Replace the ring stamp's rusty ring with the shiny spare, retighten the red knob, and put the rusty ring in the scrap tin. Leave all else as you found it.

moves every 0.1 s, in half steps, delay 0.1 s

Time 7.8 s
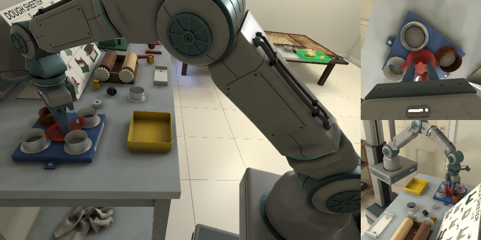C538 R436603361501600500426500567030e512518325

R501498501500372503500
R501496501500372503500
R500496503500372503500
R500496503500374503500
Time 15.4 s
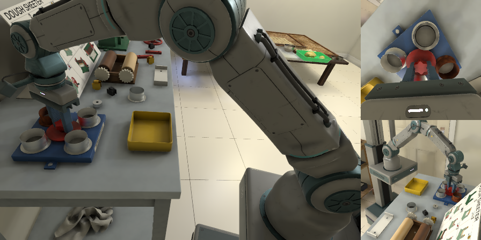C538 R436603361501600500407501537030e513517327

R501496501500376503500
R501496501500376503500
R501494501500376503500
R501494501500376503500
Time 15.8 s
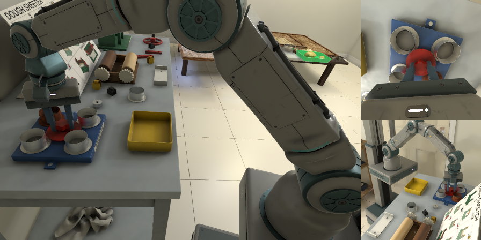C538 R436603361501600500412501453030e515516333

R503494500500376503500
R503494500499376504500
R503494500497376503500
R503494500499376501500
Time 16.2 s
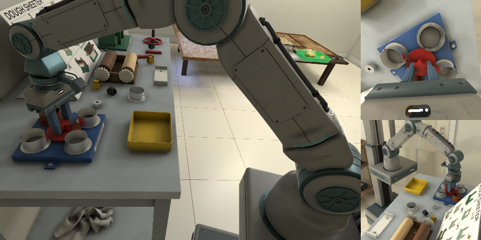C538 R436604361501600501480501402030e517516339

R503492500499376501500
R503492500499378501500
R501492501499378501500
R501492501499376501500
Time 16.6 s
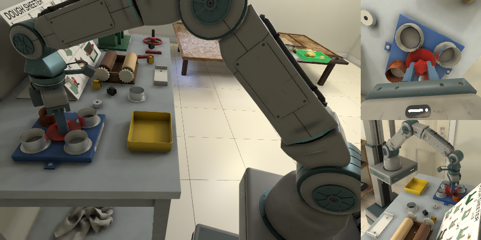C538 R436604361501600501562500422030e518516344

R501492501500376503500e513506538
R501492501500376503500
R501492501499378501500
R501490501499378501500
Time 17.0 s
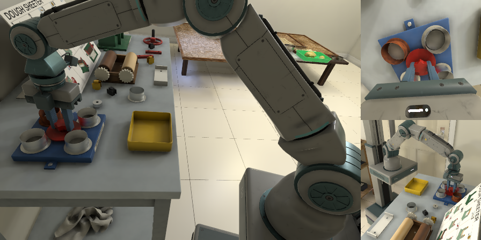C538 R436604361501600501600499498030e520518351

R501490501499378501500
R501490501499380501500
R501490501499392501500
R501490501499412501500
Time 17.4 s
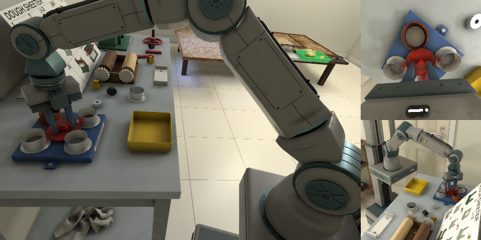C538 R436604361501600501566499575030e521521357

R501490501499448501500
R501490501499480501500
hold
hold
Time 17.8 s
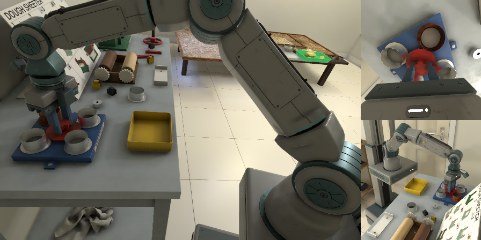C538 R436604361501600501529499596030e522522360

R500490500499502501522
hold
hold
hold
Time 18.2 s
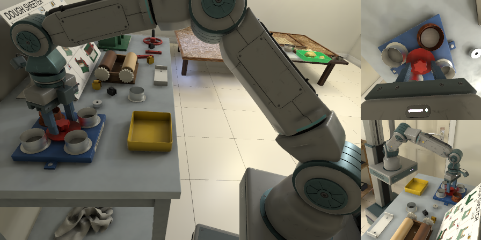C538 R436602361500600500530500595052e522522360

R501502499500506500500
R501500499500540500500
R500500500500580500500
R499500499499608499500
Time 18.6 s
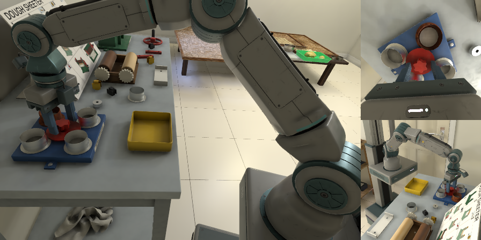C538 R436603361500600500540500592052e522521359

R500500500499620499500
R500500500500624500500
R500500500500624500500
R500500500500626500500
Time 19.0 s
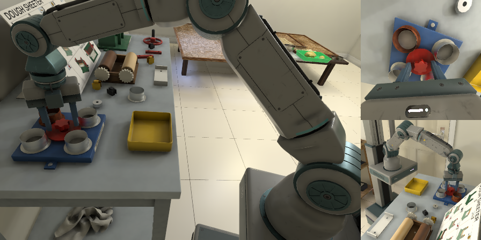C538 R436603361500600500594500533052e521519353

R500500500499626499500
R500500500499624499500
R500500500499624499500
R500500500499626499500
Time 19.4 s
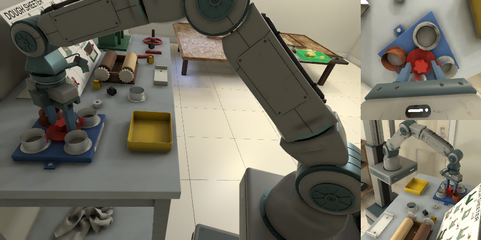C538 R436603361500600500585500447052e519517347

R501500499500626497500
R500500500500624497500
R500500500500624500500
R501500501500624500500
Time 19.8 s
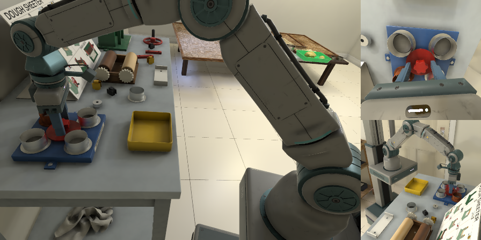C538 R436603361500600500511500401052e517516341

R501500501499626499500
R500502500499626499500
R500502500500624497500
R500500500500624497500
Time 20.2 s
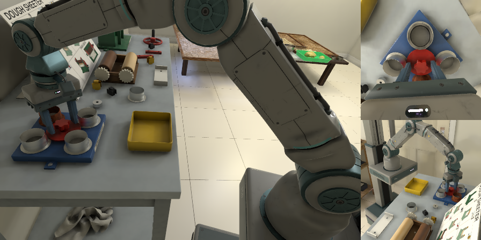C538 R436603361500600500429500429052e516515335

R499500501499624499500
R500500500500626500500
R501500499500626497500e493502479
R500502500500624497500
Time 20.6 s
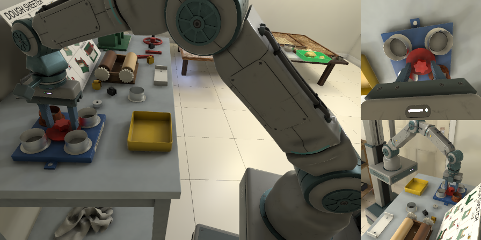C538 R436603361500600500401500511052e514516329

R500502503499624499500
R500502500500626500500
R500500500501626499500
R500500500500624497500
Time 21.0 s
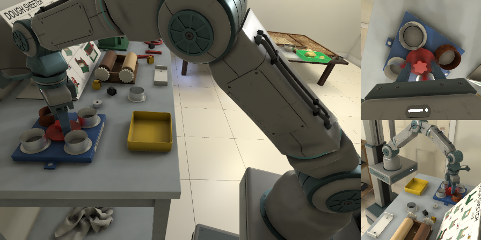C538 R436603361500600500447500585052e512517324

R500500500499618499500
R500500500500586500500
R500500500500548500460
R501500501501518499460
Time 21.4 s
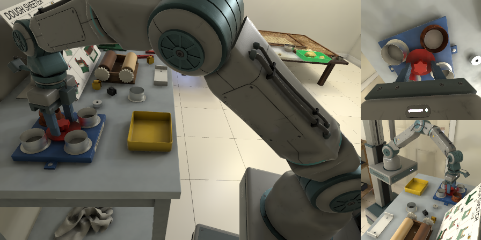C538 R436603361500600500523500597052e510519319

R500500500500506500460
R500500503500500500490
R500500503500494500490
R501500504500466500490
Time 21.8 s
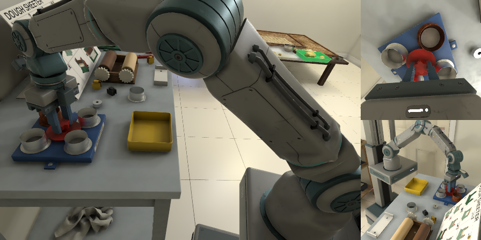C538 R436603361500600500531500595030e509520318

R501500504500432500500
R501500504501402501500
R501498504500386503500
R501498504500378503500
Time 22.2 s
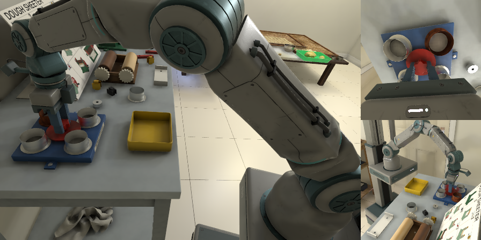C538 R436603361500600500490500599030e510519321

R503498503500376503500
R503498503500376503500
R503498503500376503500
R503498503500376503500
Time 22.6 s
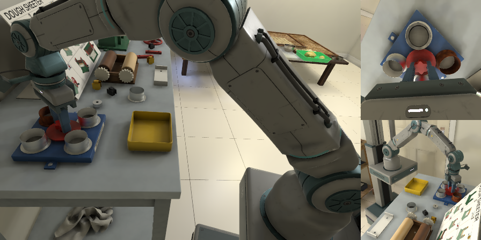C538 R436603361500600500418500557030e513517326

R501496501500376503500
R501496501500376503500
R501496501500376503500
R501496501500376503500
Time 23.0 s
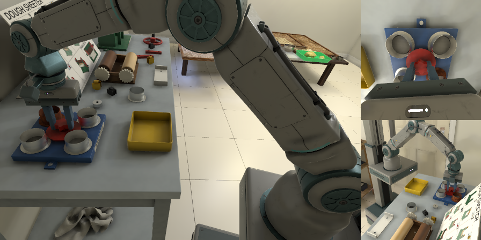C538 R436603361501600500404501474030e514516332

R501496501500374503500
R501496501499374504500
R501494501499376504500
R501494501499376504500
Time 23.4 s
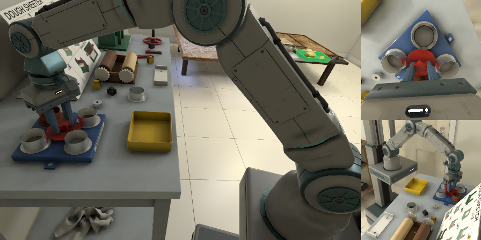C538 R436603361501600501459501409030e516516338

R501494501499376501500
R503494500499376501500
R503494500499376501500
R503494500499376501500
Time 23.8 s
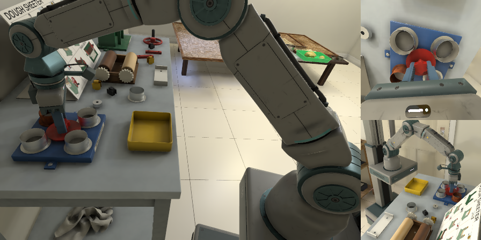C538 R436603361501600501543500410030e518516343

R501494501499376501500
R501492501499376501500
R501492501499376501500
R503492500499376501500
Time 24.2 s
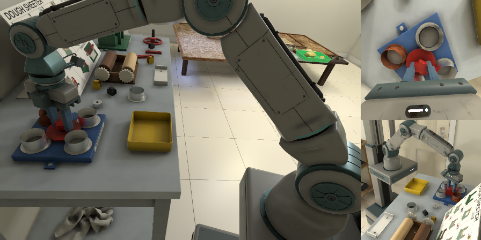C538 R436603361501600501597499476030e519517349

R503492500499378501500
R503492500499378501500
R503492500499380501500
R503492500499392501500
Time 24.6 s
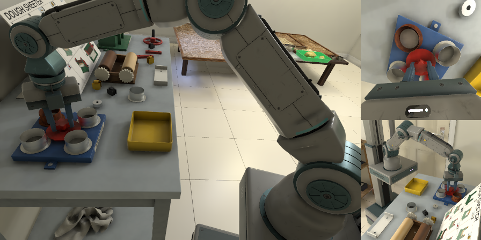C538 R436603361501600501581499559030e521519355

R501490501499410501500
R501490501499446501500
hold
R503490500499496501500
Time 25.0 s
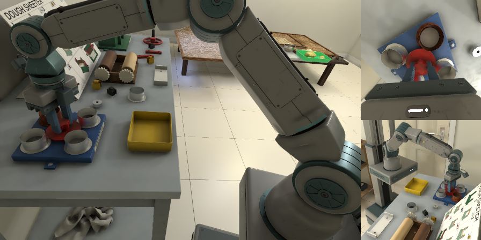C538 R436603361501600501531499595030e522521359

hold
hold
R503490500499502501522
hold
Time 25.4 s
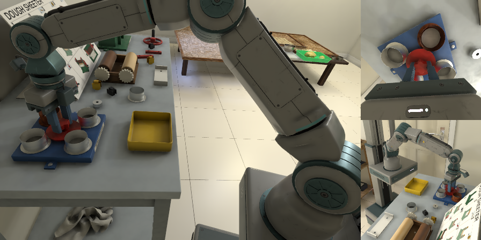C538 R436603361501600501529499596030e522521359

hold
hold
R500502500500506500500
R500500500500540500500
